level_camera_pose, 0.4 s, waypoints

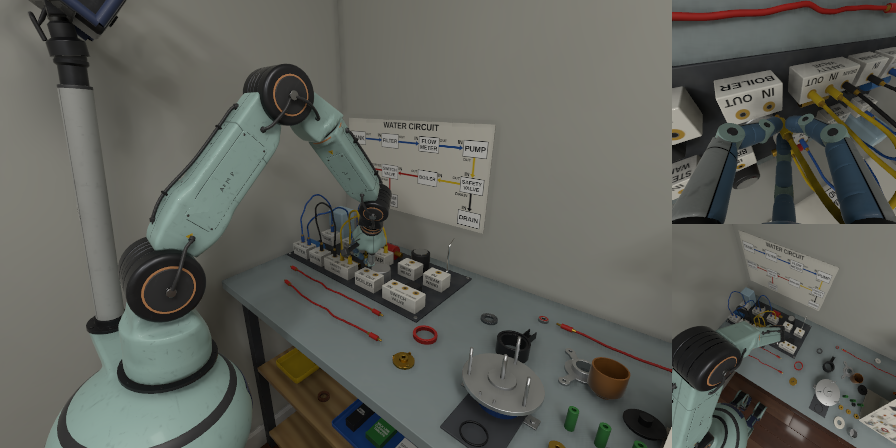R 63 494 942, -7 85 51, -16 -52 84, 7, tips 0 -11 145, 10 5 146, -12 7 146. Base. Camera 590, -2 38 93, 100 5 0
R516623486493585551484448584007t500500500i500500500m500500500 B500500500

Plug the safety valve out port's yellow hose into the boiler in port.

R516627485493587549484451585014t499519489i472488479m528486479
